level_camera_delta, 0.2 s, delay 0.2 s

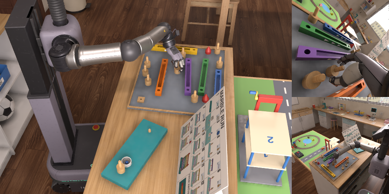R 120 1095 1291, 0 100 0, 57 0 -82, 43, tips 13 11 104, 20 67 105, 5 67 105, -9 34 56. Base. Camera 1961, -2 71 70, 100 3 0

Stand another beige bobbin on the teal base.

R500509500500500500501t501499500m500500500r500500500 B500500500
